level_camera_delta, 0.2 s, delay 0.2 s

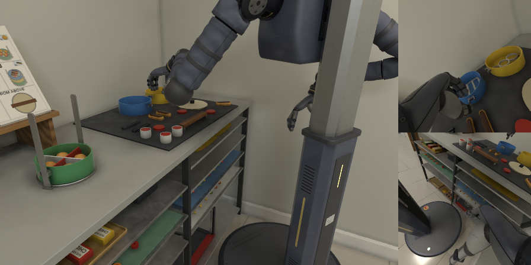R 458 443 1129, 15 92 -36, -97 21 12, 96, tips 15 -12 123, 21 106 124, 4 106 125, -13 107 122, -28 104 102. L -179 321 1281, -22 96 19, 81 29 -51, 26, tips 15 -26 125, 21 -67 125, 4 -67 125, -13 -68 122, -28 -70 109. Base. Camera 1253, 0 39 92, 100 0 0

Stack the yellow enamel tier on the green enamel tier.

R500500500t500500500i500500500m500500500r500500500l500500500 L513520599502522505500t500500500i500500500m500500500r500500500l500500500 B500500500
